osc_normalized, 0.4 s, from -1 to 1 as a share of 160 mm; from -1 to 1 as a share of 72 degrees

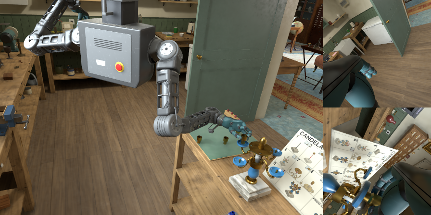R 97 -644 227, -83 -55 0, 55 -83 1, 22, tips 15 27 124, 24 63 125, 6 65 125, -11 43 55. L 325 501 572, 0 0 -100, -100 0 0, 96, tips 15 12 123, 21 -106 124, 4 -106 125, -13 -107 122. Base. Camera -964 -666 861, 81 36 -46, 43 -90 6

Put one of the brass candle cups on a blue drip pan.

[-0.002, -0.005, -0.027, 0.000, 0.000, 0.000, 0.85, 0.000, 0.000, 0.000, 0.000, 0.000, 0.000, 0.000, 0.000, 0.000, 0.000, 0.000, 0.000, 0.000, 0.000, 0.000, 0.000, 0.000, 0.000, -1.00, 0.000, 0.000, 0.000, 0.000, 0.000, 0.000, 0.000, 0.000, 0.000, 0.000, 0.000, 0.000, 0.000, 0.000, 0.000]
